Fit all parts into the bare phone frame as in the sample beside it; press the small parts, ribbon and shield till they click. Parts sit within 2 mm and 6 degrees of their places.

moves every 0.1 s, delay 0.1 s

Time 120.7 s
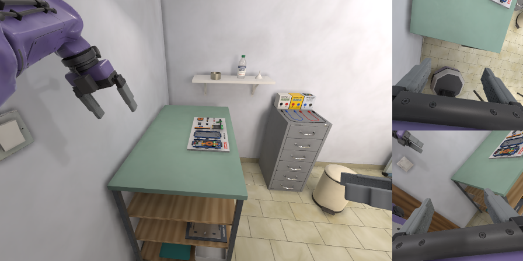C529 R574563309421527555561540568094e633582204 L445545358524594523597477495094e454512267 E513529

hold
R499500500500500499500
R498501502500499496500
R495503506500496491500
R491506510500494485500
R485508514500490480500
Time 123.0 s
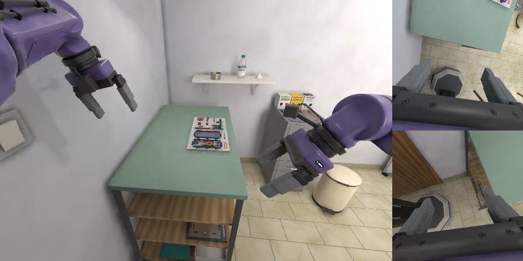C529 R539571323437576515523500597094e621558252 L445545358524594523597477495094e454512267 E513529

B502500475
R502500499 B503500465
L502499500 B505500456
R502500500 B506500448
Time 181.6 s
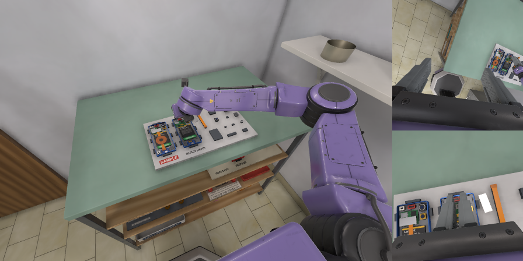C548 R481620382477578558593500537011e572563328 L379539305506594532582477552094e439505235 E478548

R487507502
R495504501
hold
R500500500
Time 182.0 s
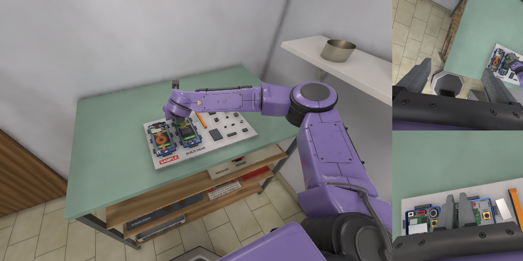C548 R476622383477578558593500537011e569564329 L379538305506594532582477552094e439505235 E478548

R500500500
hold
R500501500
R500504499
R500506499500499500500
R500506499
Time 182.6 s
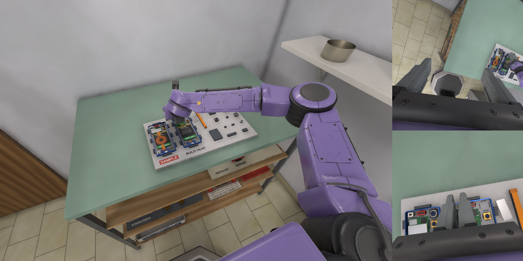C548 R476623383476578558593500537011e569564329 L379538305506594532582477552094e439505236 E478548

hold
R500502500
hold
hold
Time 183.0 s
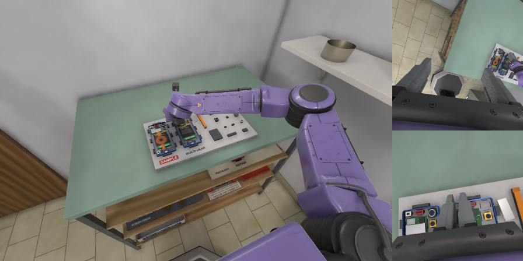C548 R476624383476578558592500538011e569565329 L379538305506594532582477552094e439505236 E478548

R500500500500500500505
hold
hold
hold
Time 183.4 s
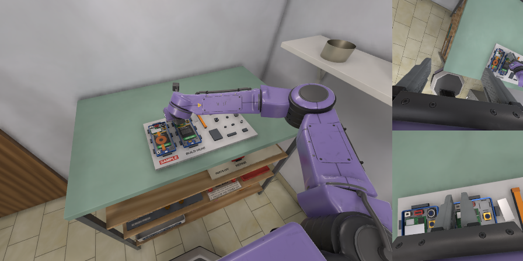C548 R476624383476578558592500538016e569565329 L379538305506594532582477552094e439505235 E478548

R500499499
R500497500
hold
hold
R501500501
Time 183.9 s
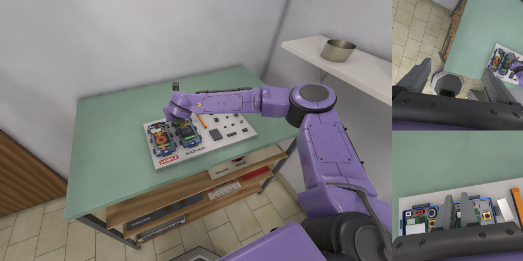C548 R476623383476578558592500538016e569565329 L379538305506594532582477552094e439505236 E478548

R501500501500500500484
hold
hold
hold
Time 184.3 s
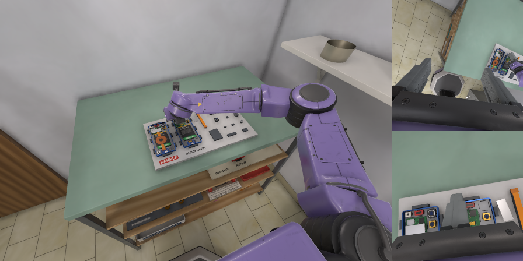C548 R476623383476578558592500538000e569565329 L379538305506594532582477552094e439505235 E478548

R500501500
R500503500
R500505500
R500505500
R500506499
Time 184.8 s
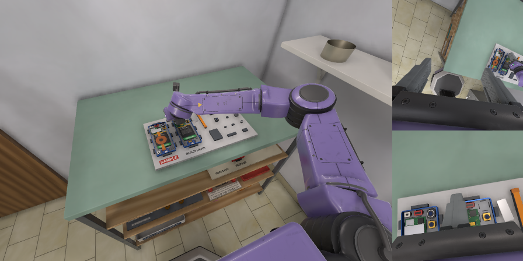C548 R476624383476577558592500538000e569565329 L379538305506594532582477552094e439505236 E478548

R500508499
R500510500
R500512500
R500513500
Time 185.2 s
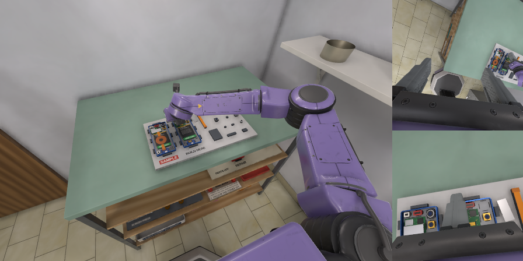C548 R476625384475577559592500538000e569566330 L379538305506594533582477552094e439505236 E478548

hold
hold
R500504500
R502495500
